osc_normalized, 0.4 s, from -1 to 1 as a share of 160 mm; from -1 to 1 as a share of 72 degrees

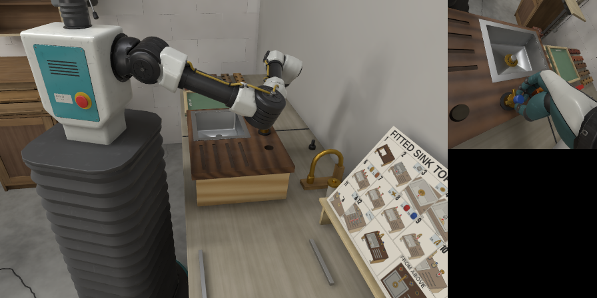R 385 -474 223, -7 -15 -99, 41 90 -16, 12, tips 15 33 124, 25 61 125, 6 57 124, -10 43 56, -22 42 51. Base. Camera -757 -556 786, 82 18 -54, 22 -98 1

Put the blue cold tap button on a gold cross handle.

[-0.001, -0.003, -0.034, 0.000, 0.000, 0.000, 1.00, 0.006, -0.001, 0.008, 0.000, 0.000, 0.000, 0.002, 0.011, 0.009, 0.000, 0.000, 0.000, 0.000, 0.000, 0.000, 0.000, 0.000, 0.000]
